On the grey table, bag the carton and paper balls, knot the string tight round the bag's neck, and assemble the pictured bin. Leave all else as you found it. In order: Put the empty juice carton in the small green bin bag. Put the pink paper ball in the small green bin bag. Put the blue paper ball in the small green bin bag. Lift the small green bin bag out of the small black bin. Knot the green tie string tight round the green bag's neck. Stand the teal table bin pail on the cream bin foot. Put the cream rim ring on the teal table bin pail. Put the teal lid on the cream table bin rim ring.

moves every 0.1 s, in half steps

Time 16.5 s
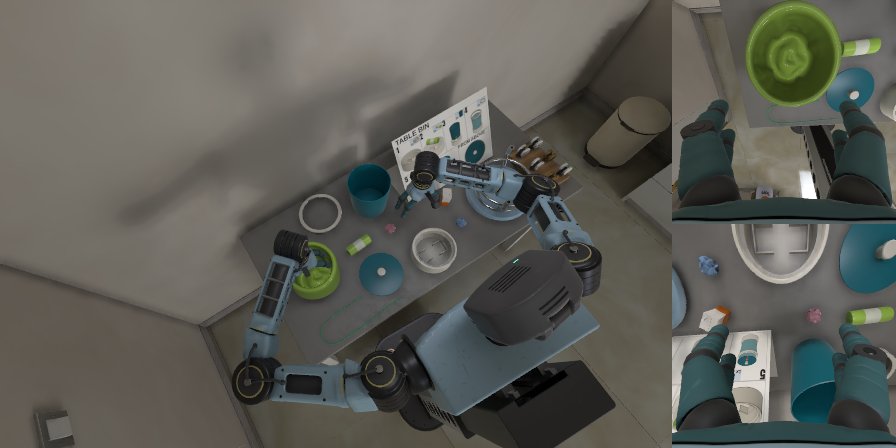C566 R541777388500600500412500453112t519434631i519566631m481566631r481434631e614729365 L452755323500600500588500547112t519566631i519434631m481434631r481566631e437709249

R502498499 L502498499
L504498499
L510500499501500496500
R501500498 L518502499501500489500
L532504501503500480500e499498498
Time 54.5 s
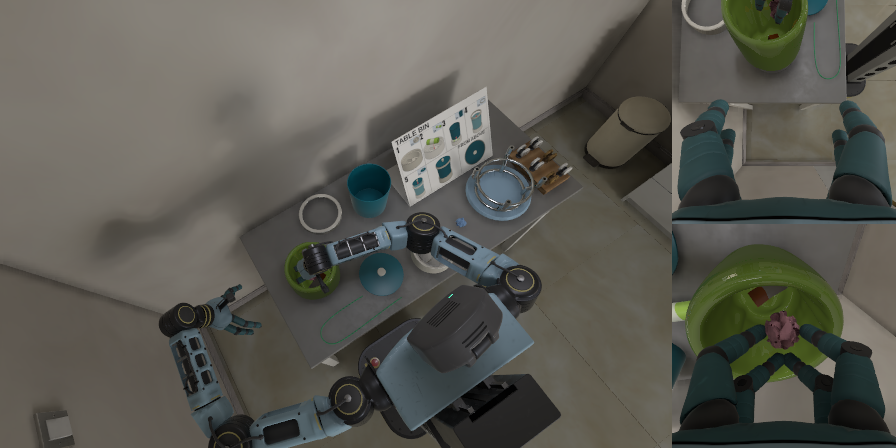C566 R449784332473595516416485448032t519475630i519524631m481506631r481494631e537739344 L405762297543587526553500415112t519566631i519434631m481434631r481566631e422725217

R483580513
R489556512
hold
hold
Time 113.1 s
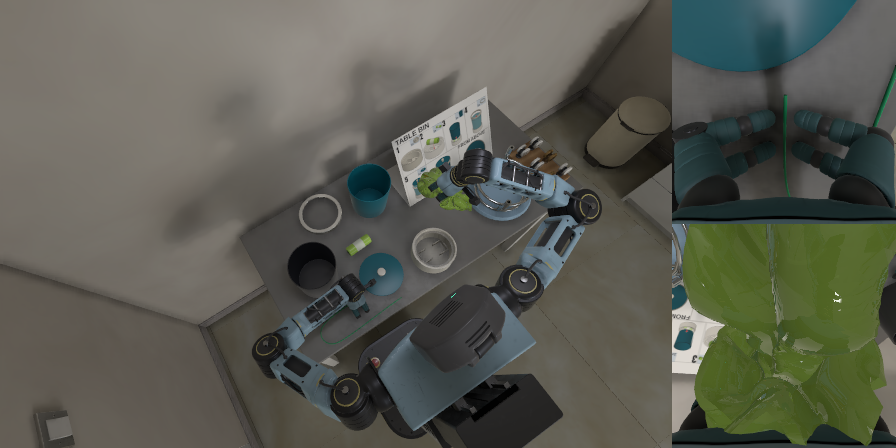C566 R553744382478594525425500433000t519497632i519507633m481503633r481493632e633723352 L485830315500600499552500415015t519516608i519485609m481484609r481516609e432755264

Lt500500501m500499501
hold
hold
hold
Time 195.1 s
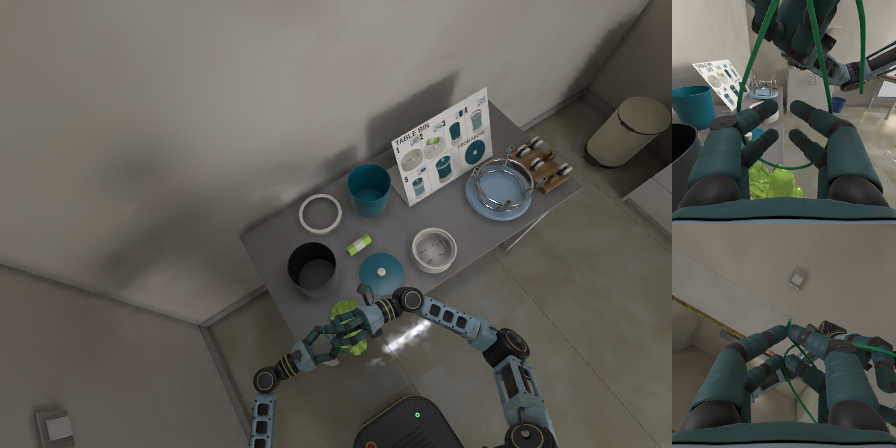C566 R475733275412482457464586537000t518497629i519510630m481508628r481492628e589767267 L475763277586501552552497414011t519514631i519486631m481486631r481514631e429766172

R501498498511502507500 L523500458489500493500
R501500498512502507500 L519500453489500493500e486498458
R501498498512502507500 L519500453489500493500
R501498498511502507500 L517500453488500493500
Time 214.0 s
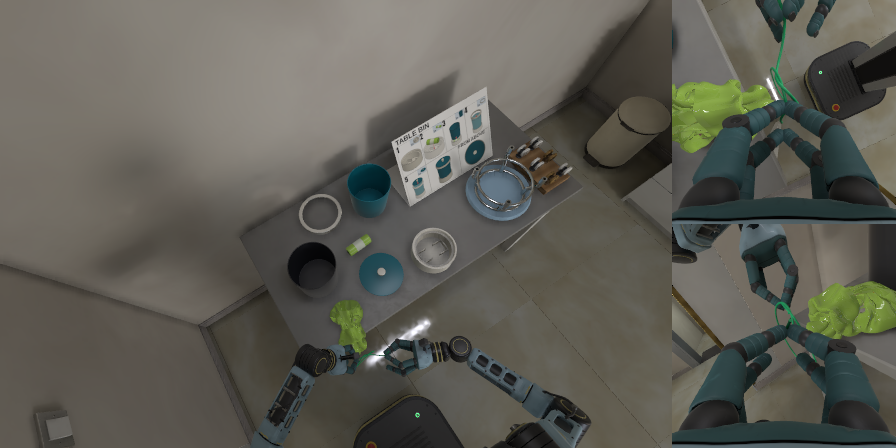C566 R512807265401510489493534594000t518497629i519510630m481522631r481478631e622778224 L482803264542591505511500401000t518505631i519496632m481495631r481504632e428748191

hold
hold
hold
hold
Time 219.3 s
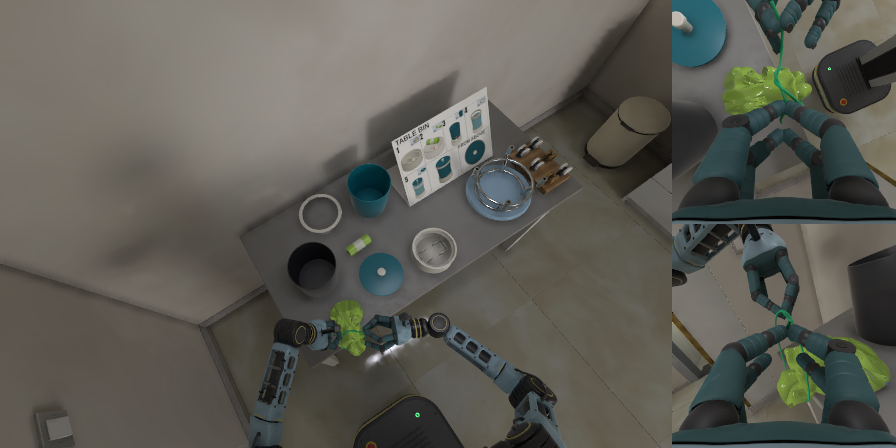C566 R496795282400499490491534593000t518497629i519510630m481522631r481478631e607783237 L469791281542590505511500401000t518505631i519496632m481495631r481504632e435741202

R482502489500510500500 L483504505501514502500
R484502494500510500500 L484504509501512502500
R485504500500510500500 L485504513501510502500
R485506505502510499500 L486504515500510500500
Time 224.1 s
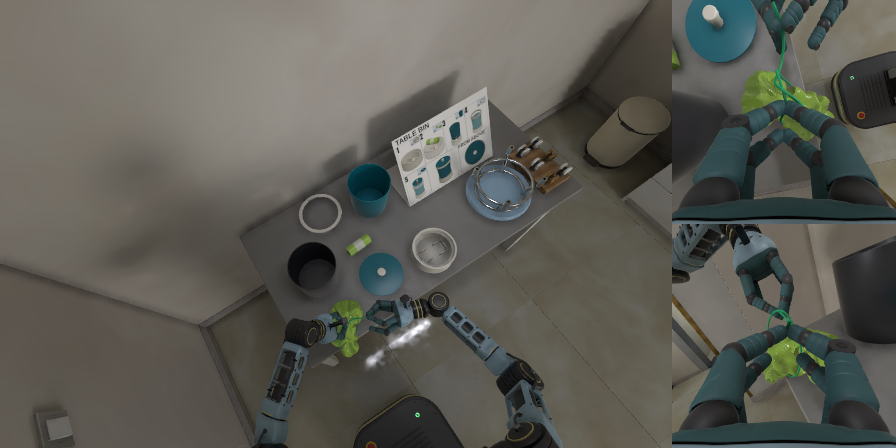C566 R499799294402500480481534592000t518497629i519510630m481522631r481478631e600781247 L473795289538590519528509404000t518505631i519496632m481495631r481504632e437742202

hold
hold
R496500493 L497506497
R493502490501500498500 L494516493500504500500
R488502487 L491522492
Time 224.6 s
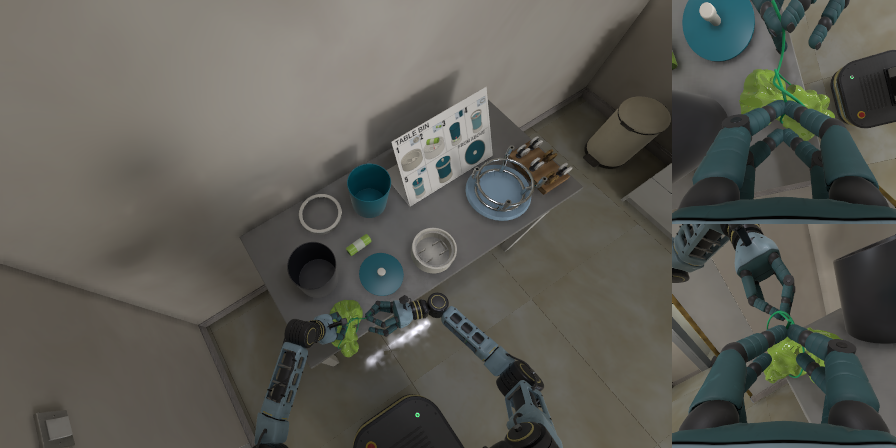C566 R499799294402501480482534592000t518497629i519510630m481522631r481478631e600781246 L473797288538590519527509404000t518505631i519496632m481495631r481504632e437743202

R488502487501500498500 L489522491502506499500
R487502485501500498500 L489520491
R487502485501500498500 L487520491500506500500
R485502486501502496500 L488518493500506500500
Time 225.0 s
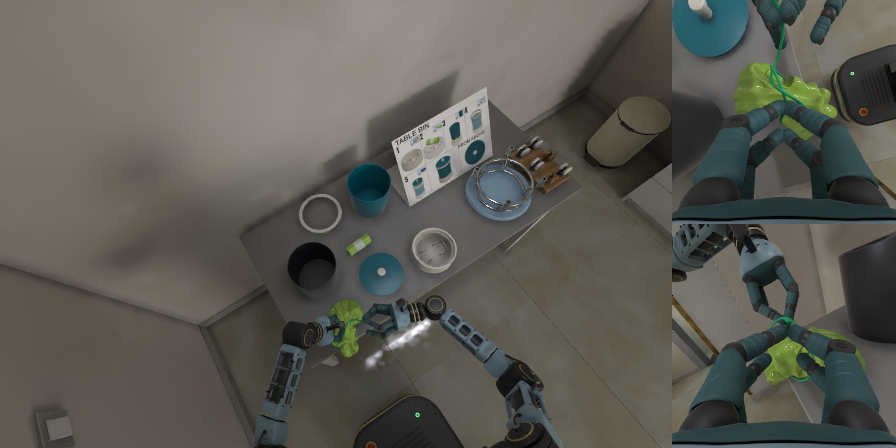C566 R496800291402502480482534592000t518497629i519510630m481522631r481478631e600782246 L471801287539590518524509403000t518505631i519496632m481495631r481504632e437745201

R483500484501504496500 L488516493500506500500
R483498484501506496500 L486514494500506500500
R480498483501508498500 L483514492500508500500
R480498483501508498500 L481512493500508500500
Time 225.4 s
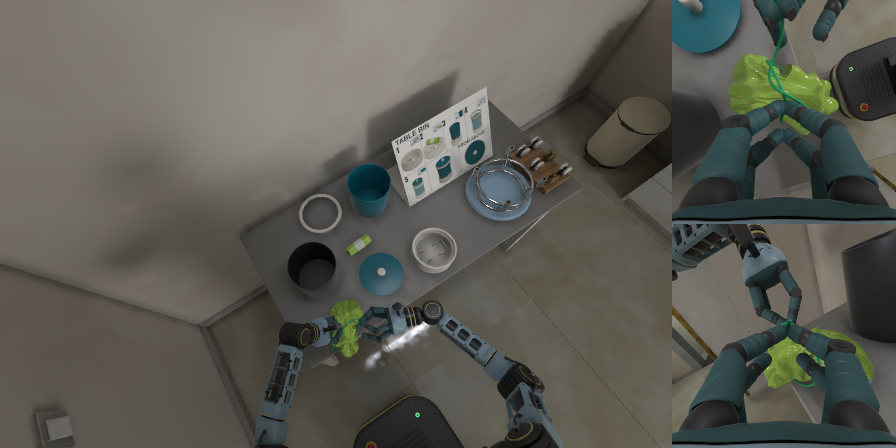C566 R493800289401505484487534593000t518497629i519510630m481522631r481478631e600782245 L468804286540590516520509402000t518505631i519496632m481495631r481504632e437746201

R480498483501508498500 L484512494500508500500
R486498487 L488506495
hold
hold
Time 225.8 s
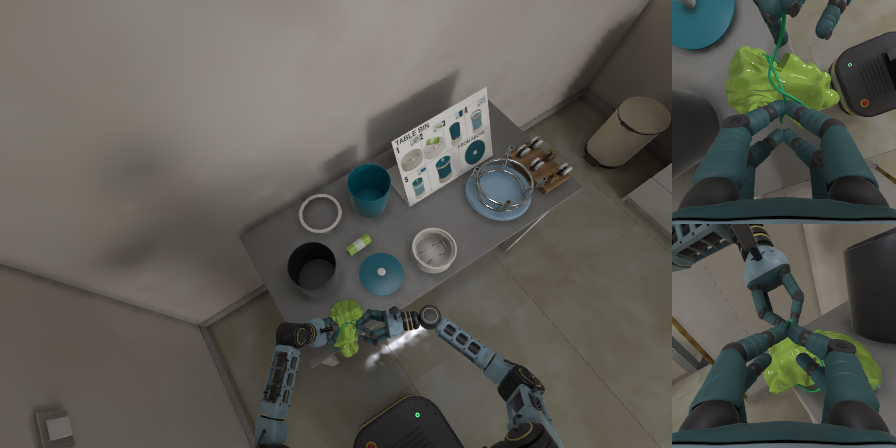C566 R491800287401506487490534594000t518497629i519510630m481522631r481478631e601783243 L466805286541590515517509402000t518505631i519496632m481495631r481504632e437746201

hold
R496498499500508500500 L497500505504504501500
R490496501500514500500 L491500511509508502500
R486496502500518500500 L488500516511512503500
R486496502500520500500 L486500517511512503500
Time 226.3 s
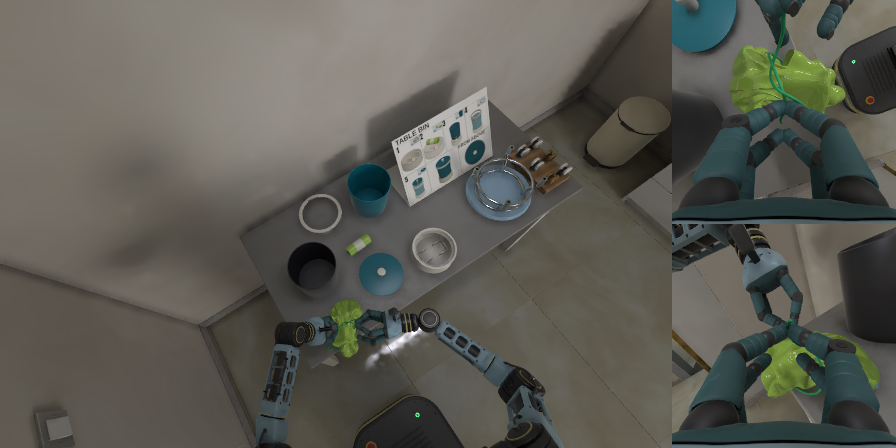C566 R489800288400506493496534594000t518497629i519510630m481522631r481478631e601784242 L465805288541590517513513402000t518505631i519496632m481495631r481504632e438746202

R486496502500520500500 L487500519513512502500
R488496503498520501500 L487500519513512502500
R489496505498518501500 L489500520513510500500
R489498505500514500500 L487500519515510500500
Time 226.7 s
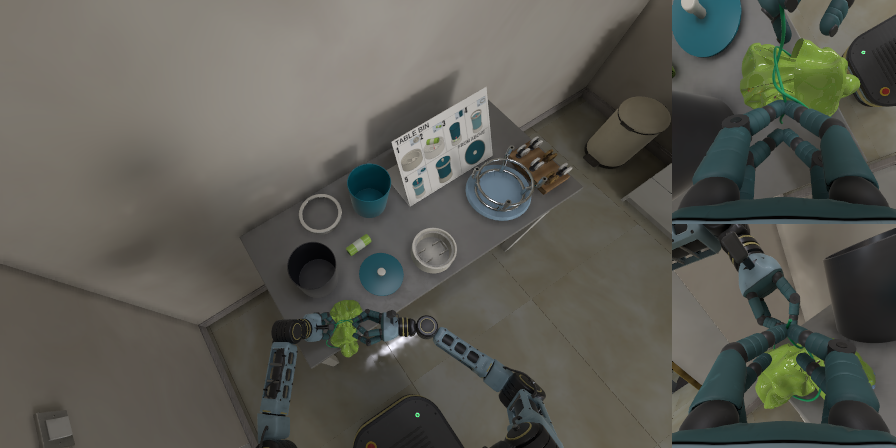C566 R487799289400506505507535594000t518497629i519510630m481522631r481478631e601785239 L463805291541589520505520402000t518505631i519496632m481495631r481504632e441746204

R488498508500512500500 L489500520515510500500
R488498510500512500500 L489500520515510502500
R488498510500512500500 L489500520515508502500
R490498509500510500500 L491500517515508502500
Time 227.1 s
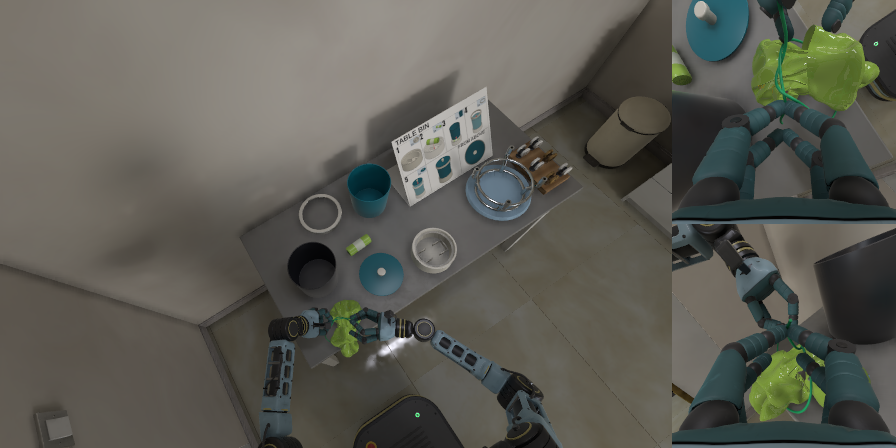C566 R485799291401506512513535593000t518497629i519510630m481522631r481478631e600786238 L460806296542587525499528404000t518505631i519496632m481495631r481504632e443746206

R493498506 L495500510511506501500
R497498503500504500500
hold
hold
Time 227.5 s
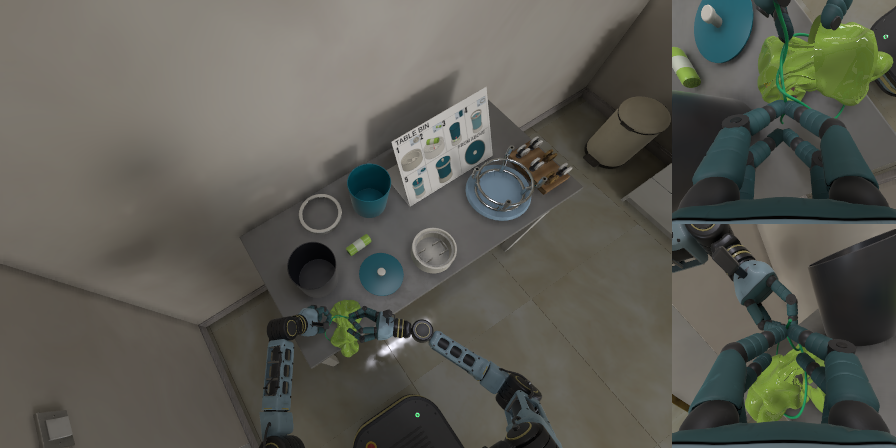C566 R484799292401506515516535592000t518497629i519510630m481522631r481478631e599786238 L460806297542586528497533406000t518505631i519496632m481495631r481504632e444747206

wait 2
Rm500507501
Rm500508501
Rm500508501
Rm500508501
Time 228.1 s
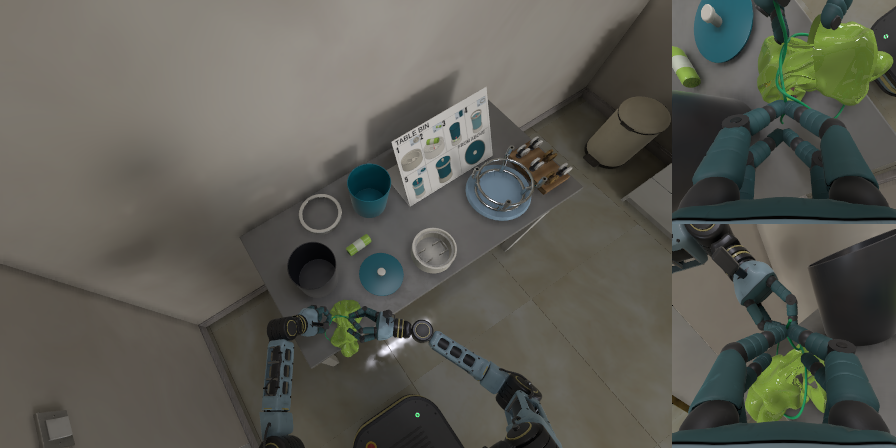C566 R484799292401506515516535592000t518497629i519510630m481528632r481478631e599786238 L460806297542586528497533406000t518505631i519496632m481495631r481504632e443747206

Rm500508501
Rm500508500
Rm500508500
Rm500507500
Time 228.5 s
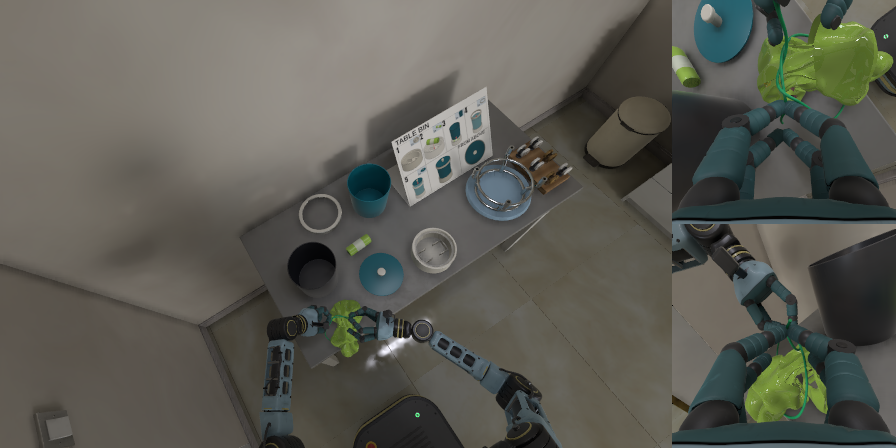C566 R484799292401506515516535592000t518497629i519510630m481536633r481478631e599786238 L460806297542586528497533405000t518505631i519496632m481495631r481504632e443747206

Rm500507500
Rm500506499
Rm500506499
Rm500505499
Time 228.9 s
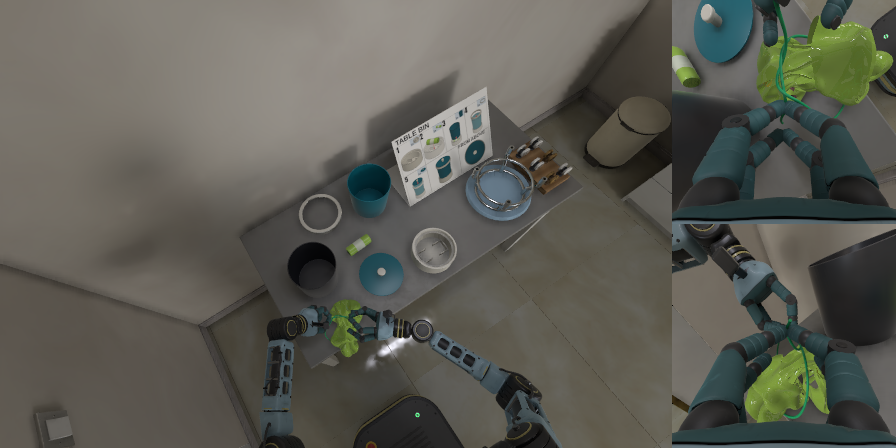C566 R484799292401506515516535592000t518497629i519510630m481545632r481478631e599786238 L460806297542586528497533405000t518505631i519496632m481495631r481504632e443747206

Rm500504499
hold
R499498498502498499500 L499498498
R494500508502490499500 L498496499502494499500
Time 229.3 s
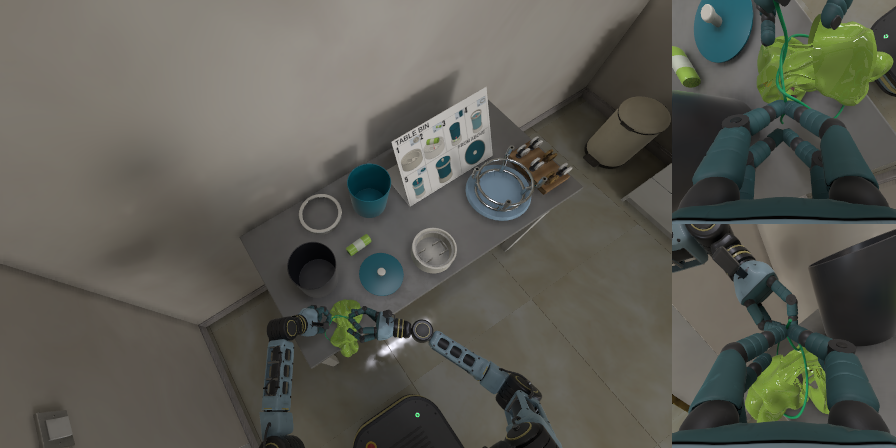C566 R484799292401506515516534593000t518497629i519510630m481548631r481478631e599786238 L460806297542586528497533406000t518505631i519496632m481495631r481504632e444747206

R489502518501482498500 L494496500504490499500
R485502527499478498500 L490496501504486499500
R483502528499476498500 L488496503504486499500
R486502529501474498500 L488494501504484499500
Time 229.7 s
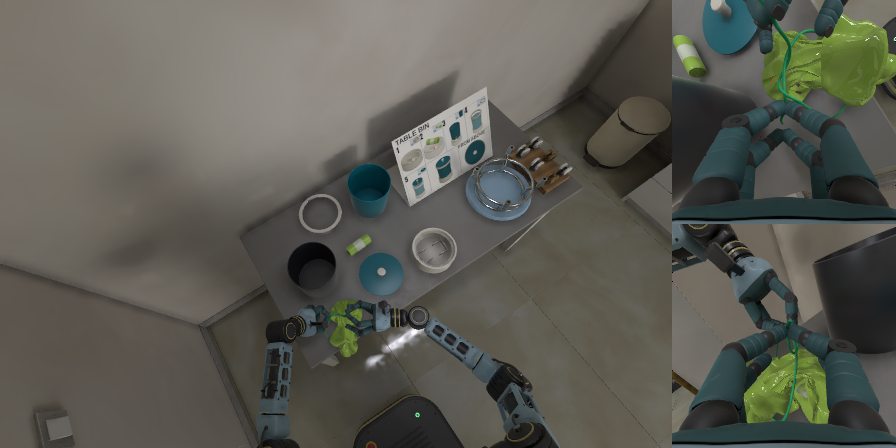C566 R482800296400507503505534594000t518497629i519510630m481549631r481478631e594785244 L458805298541585533504534406000t518505631i519496632m481495631r481504632e441747204

R486500529501474498500 L490494501504484499500e485496490
R486500529501474498500 L488494501504484499500
R485502527501474498500 L488494501504486499500
R486504523501474498500 L490496501504486499500
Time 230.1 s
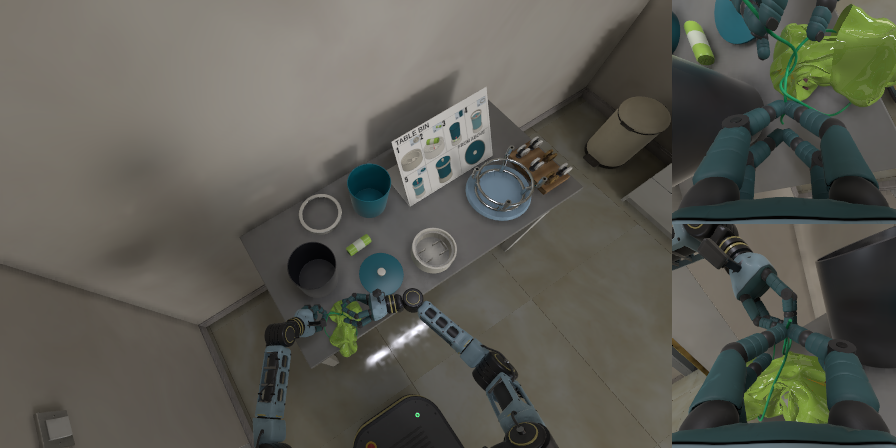C566 R479801302401508485488534593000t518497629i519510630m481549631r481478631e584781253 L456804299537584539514536408000t518505631i519496632m481495631r481504632e438747202

R487508520501476496500 L491500498504486499500
R489512514502480493500 L493502498504488499500
R492514509502486491500 L493504496502490499500
R495518504503488491500 L494506493500492500500
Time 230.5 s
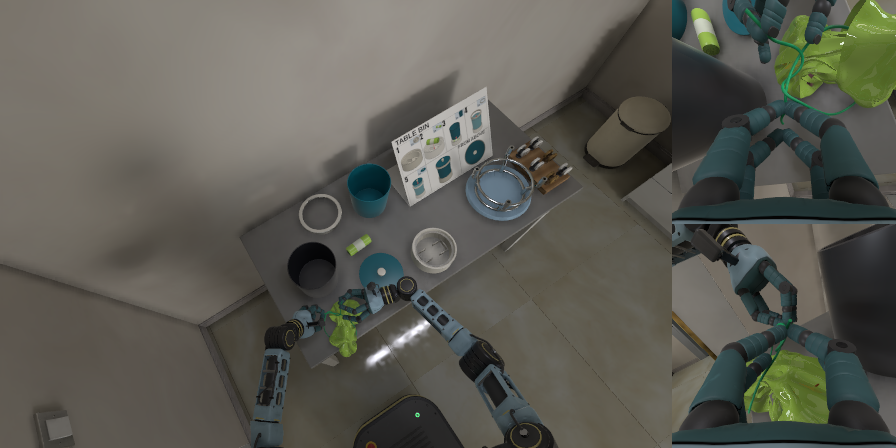C566 R477803304404511474479534592000t518497629i519510630m481549631r481478631e575775259 L454805299535583543520538410000t518505631i519496632m481495631r481504632e436748200

R498522501503490491500 L494508493500492500500
R498524501503490491500 L496510493500494500500
R499524498503490489500 L496512493500494500500
R499524498503488489500 L495512491500494500500
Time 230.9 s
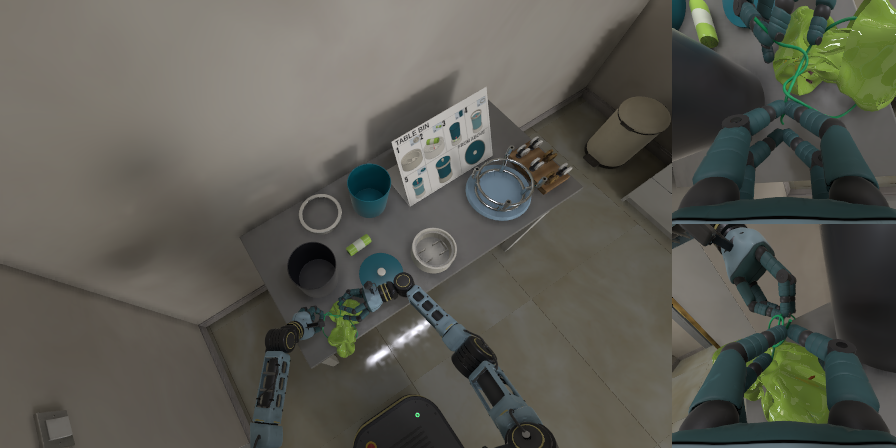C566 R476808305407517468475533591000t518497629i519510630m481549631r481478631e569771262 L453807299533584544524538410000t518505631i519496632m481495631r481504632e435749198

R499522496503490491500 L495512491500492500500
R499514496502492493500
L499502496
hold
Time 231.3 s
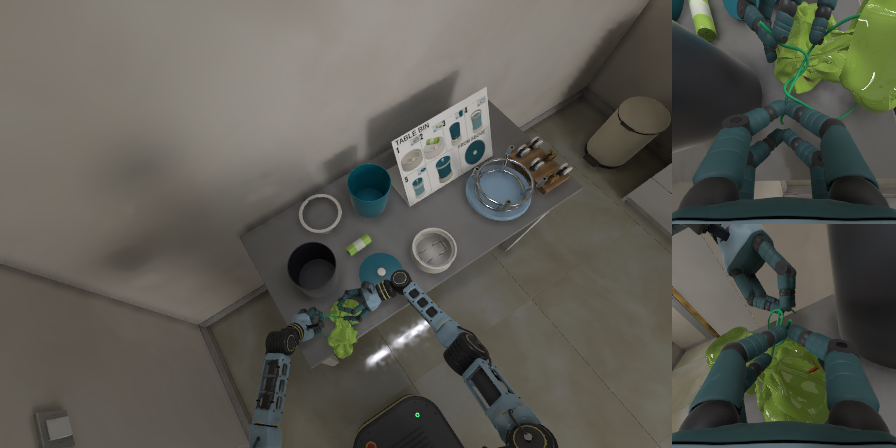C566 R476810304409521464472533590000t518497629i519510630m481549631r481477631e563767265 L452809298532584545527537411000t518505631i519496632m481495631r481504632e435749197

hold
hold
hold
hold
R503496495
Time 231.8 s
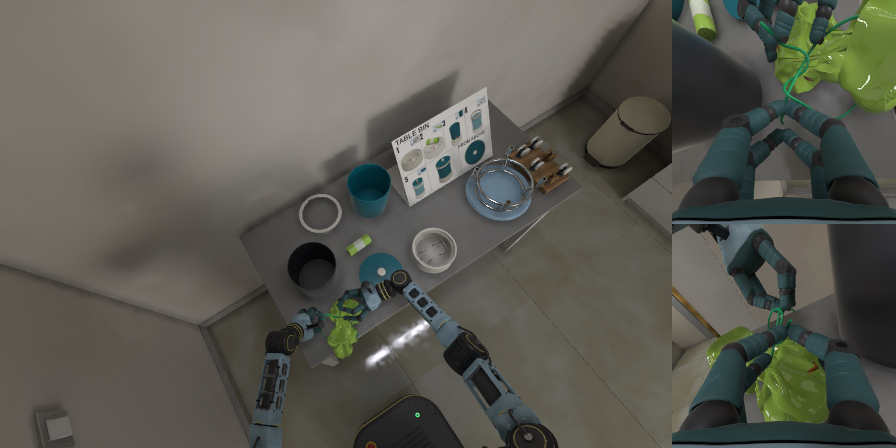C566 R476810304409521464472533590000t518497629i519510630m481549631r481477631e563767265 L452809298532584545527537411000t518505631i519496632m481495631r481504632e435749197

hold
R505496494
hold
hold
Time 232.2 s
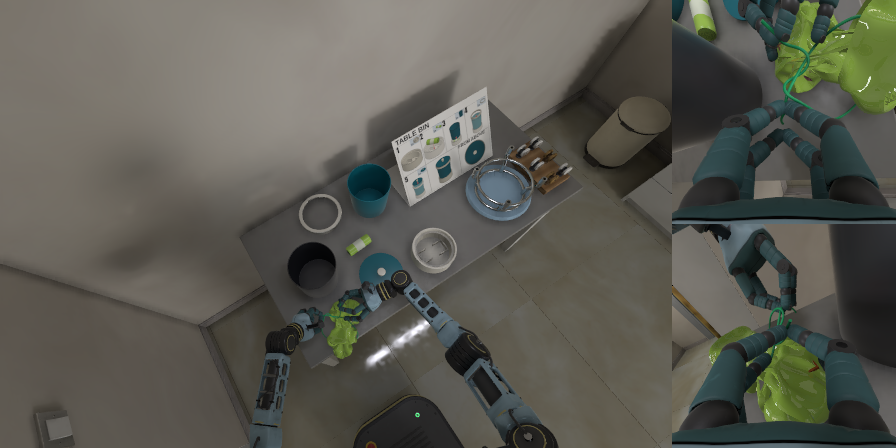C566 R476810304409521464472533590000t518497629i519510630m481549631r481477631e564768264 L452809298532584545527538411000t518505631i519496632m481495631r481504632e435749197

hold
R505498490 L505498490
R512500484 L511500482498500501500
R517500478 L514500477
R516500477 L516500477496500501500
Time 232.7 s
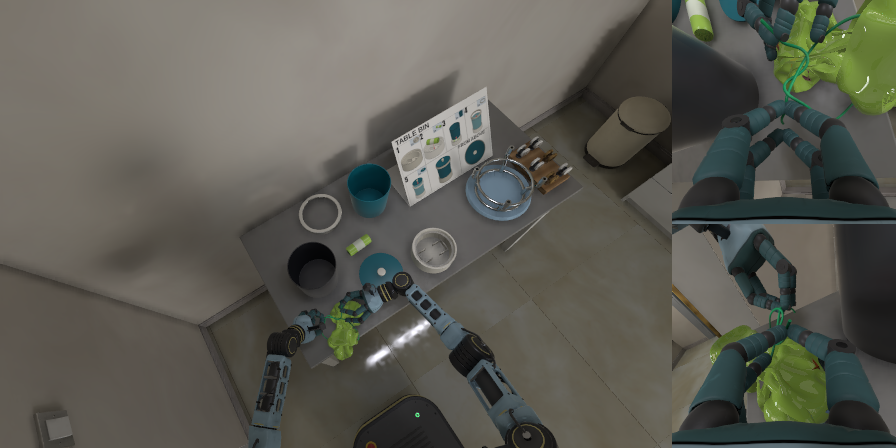C566 R477811303409521464472533590000t518497629i519510630m481549631r481477631e568770263 L453809296531584544527537411000t518505631i519496632m481495631r481504632e433750196

R515500475 L516500477
R516502477 L516500477496500499500
R516502477e535514492 L516500477
R516500477e531512493 L514500477496502499500
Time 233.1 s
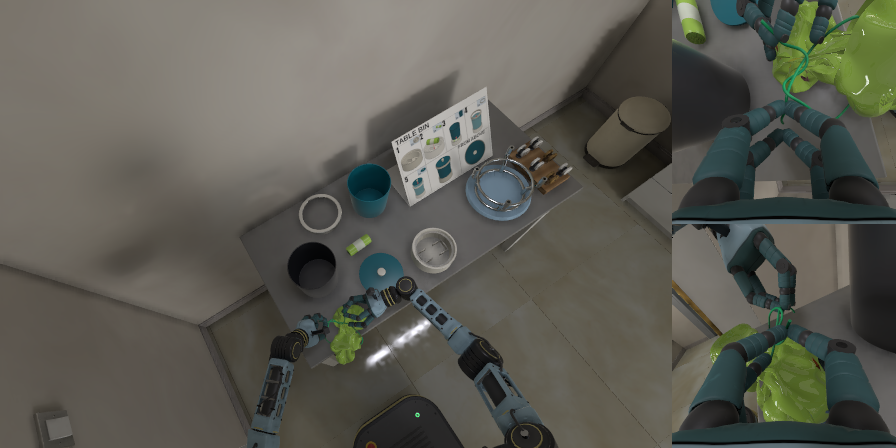C566 R480811299409521464472533590000t518497629i519510630m481549631r481477631e575774261 L456809292531585543527535410000t518505631i519496632m481495631r481504632e431750193

Re519508494 L509500483
hold
L503498497500500500500
hold
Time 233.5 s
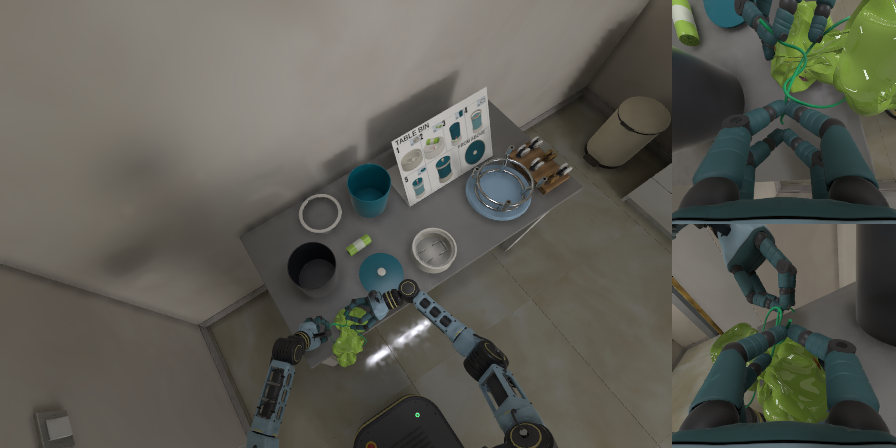C566 R482811297409521464472533590000t518497629i519510630m481549631r481477631e578775260 L458809290532585541526534410000t518505631i519496632m481495631r481504632e430750192

hold
hold
hold
hold
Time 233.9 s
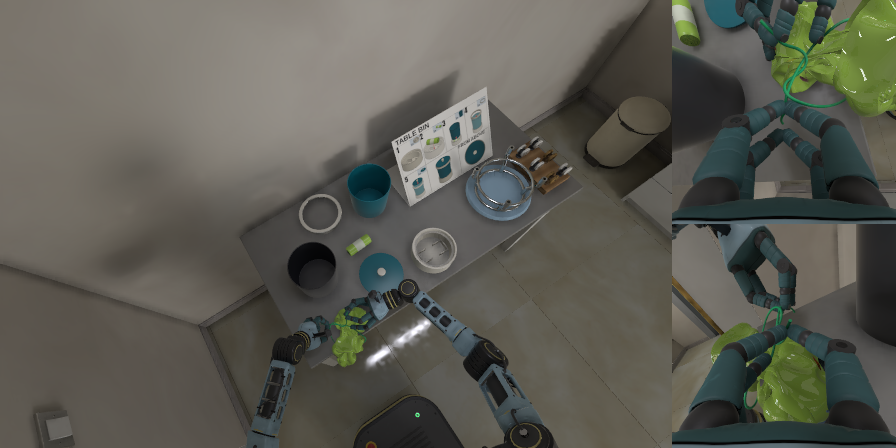C566 R482811297409521464472533590000t518497629i519510630m481549631r481477631e578775260 L458809290532585541526534410000t518505631i519496632m481495631r481504632e430750192

hold
hold
hold
hold
hold
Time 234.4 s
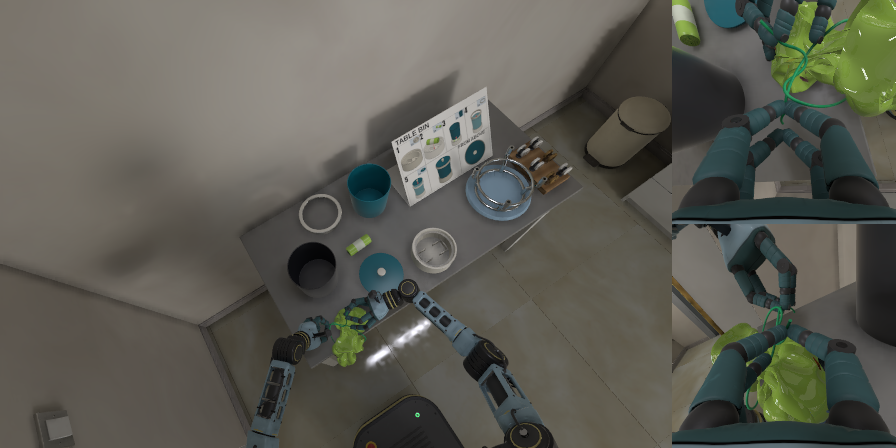C566 R482811297409521464472533590000t518497629i519510630m481549631r481477631e578775260 L458809291532585541526534410000t518505631i519496632m481495631r481504632e430750192

hold
R501500498
hold
R503492497 L501494496
R505484496 L501488496
R509478495501502502500 L502482493498500499500
R510478493 L506482492496498499500
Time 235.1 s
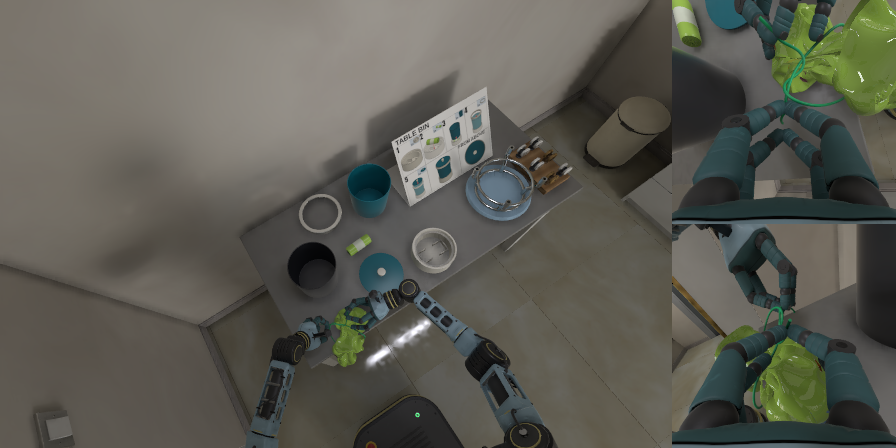C566 R482810297409521464472533590000t518497629i519510630m481549631r481477631e579776260 L458808290532585541526534410000t518505631i519496632m481495631r481504632e430750192

R514482490499504502500 L509482487493498498500
R516484485497504505500 L510484485493500498500
R520488482497504505500 L511484482491500498500
R519488480497504505500 L513486480491500498500e496486501
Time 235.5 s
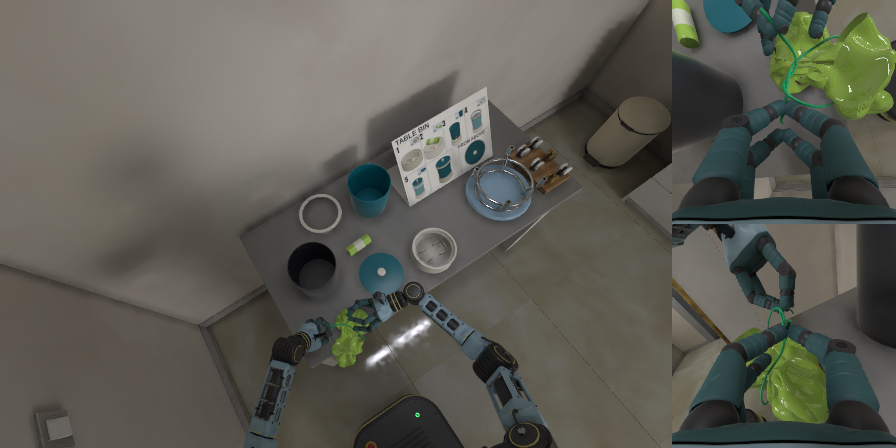C566 R485807295408519466474534591000t518497629i519510630m481549631r481477631e585777257 L459805288533587538527530408000t518505631i519496632m481495631r481504632e429748192

R520488477499504504500 L515486479491500497500
R520488477500506506500 L515488479491500497500
R520488477498506507500 L515486479491500497500
R520488477498506507500 L515488479491500498500
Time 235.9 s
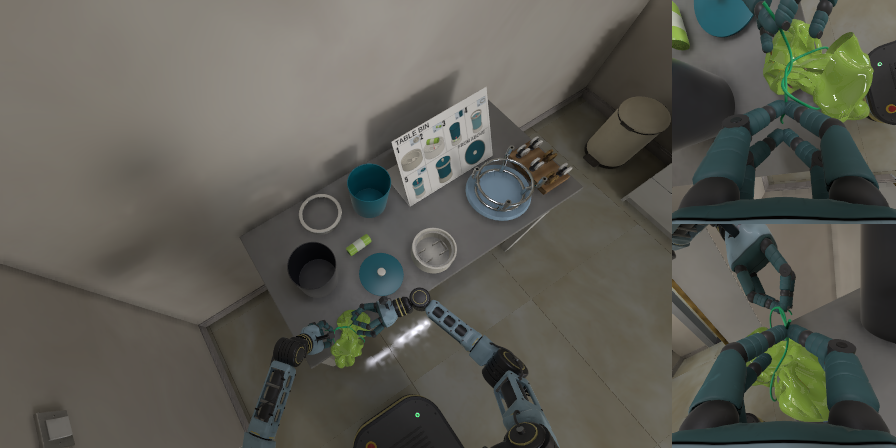C566 R488805292406516469476533591000t518497629i519510630m481549631r481477631e591779254 L462803285534588533528525407000t518505631i519496632m481495631r481504632e428746191

R515490481 L510490485493500498500
L507494489
hold
hold
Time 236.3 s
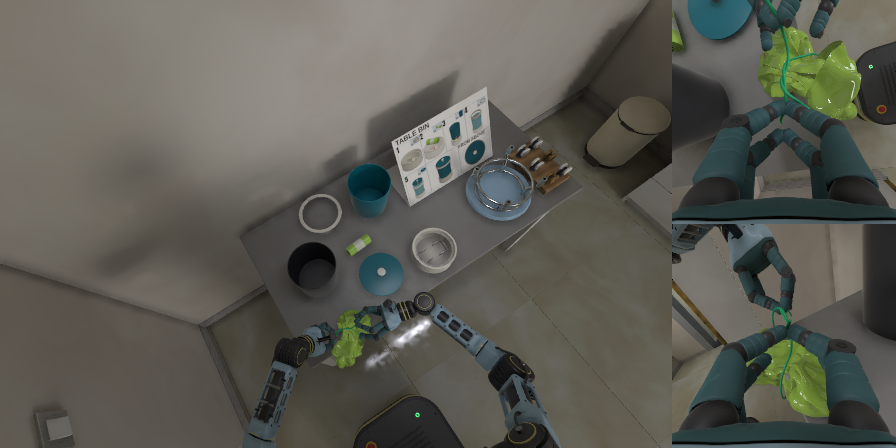C566 R490804289405514471477534591000t518497629i519510630m481549631r481477631e595780251 L463802283535589530528521406000t518505631i519496632m481495631r481504632e428746191

hold
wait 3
R500500500
hold
hold
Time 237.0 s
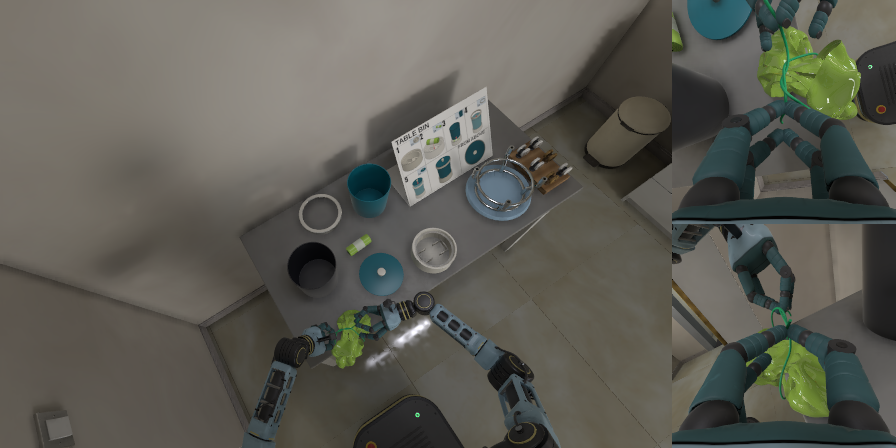C566 R490804290405514471477534591000t518497629i519510630m481549631r481477631e594780252 L463802283535589530528521406000t518505631i519496632m481495631r481504632e428746191

hold
Rm500492501
hold
Rm500492501
Rm500492500
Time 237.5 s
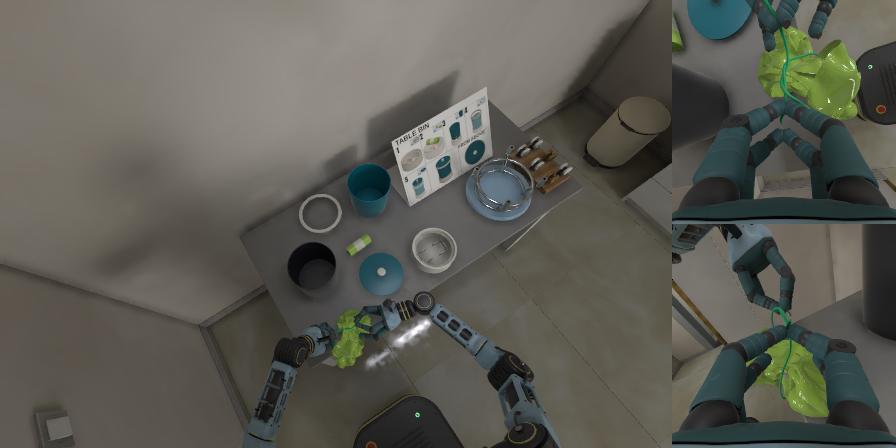C566 R490804290405514471477534591000t518497629i519510630m481541632r481477631e594780252 L463802283535589530528521406000t518505631i519496632m481495631r481504632e428746191

Rm500492500
Rm500492500
Rm500492500
Rm500492499
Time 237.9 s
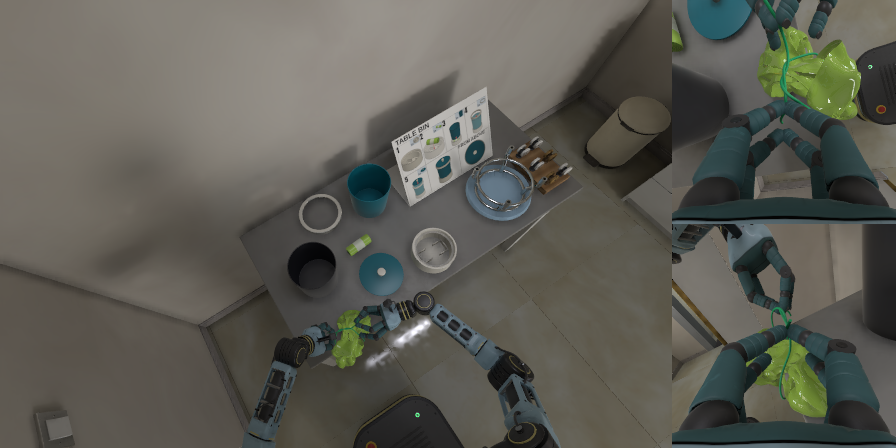C566 R490804290405514471477534591000t518497629i519510630m481533632r481477631e594780252 L463802283535589530528521406000t518505631i519496632m481495631r481504632e428746191

Rm500492499
Rm500493499
Rm500494500
Rm500496500
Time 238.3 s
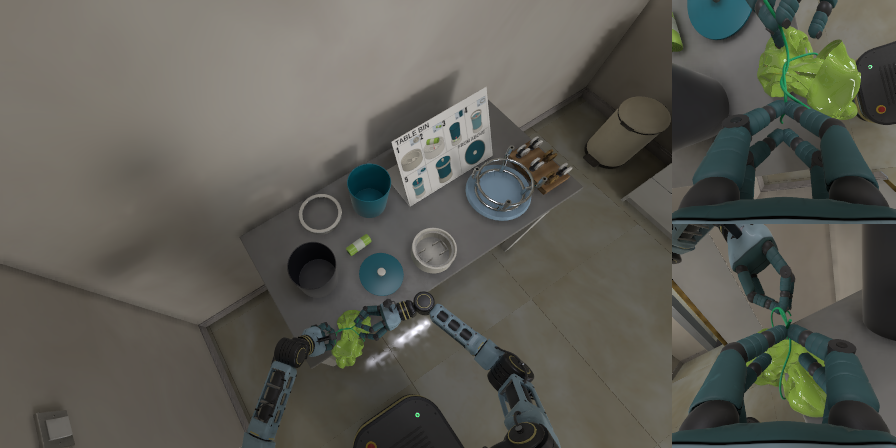C566 R490804290405514471477534591000t518497629i519510630m481524631r481477631e594780252 L463802283535589530528521406000t518505631i519496632m481495631r481504632e428746191

hold
L499498496
R509498502 L493498492498500499500
R520498503499500502500 L487496485496498499500
R526498505 L484496480493496498500
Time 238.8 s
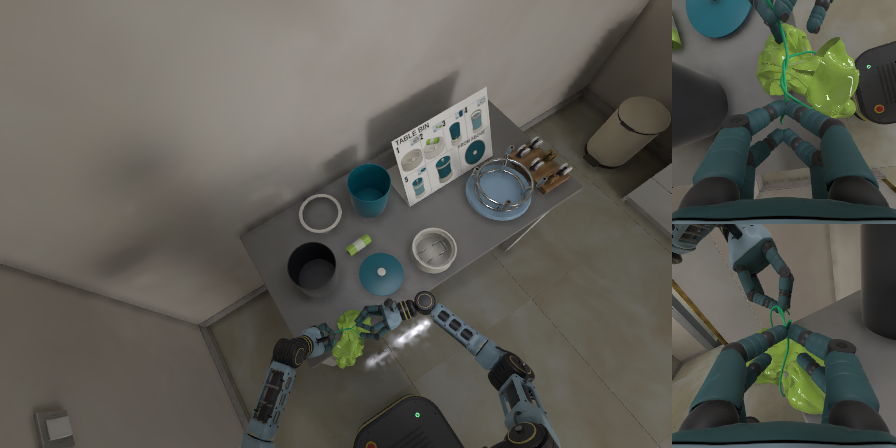C566 R491804290405513471477534591000t518497629i519510630m481523631r481477631e595780251 L462802282535589529528519406000t518505631i519496632m481495631r481504632e427746191

R529498506499500504500e514496504 L482496480493494498500
R528496509 L482496480493494498500
R528498509499500502500 L480496481493494498500
R526498511499500504500 L480496481493494498500
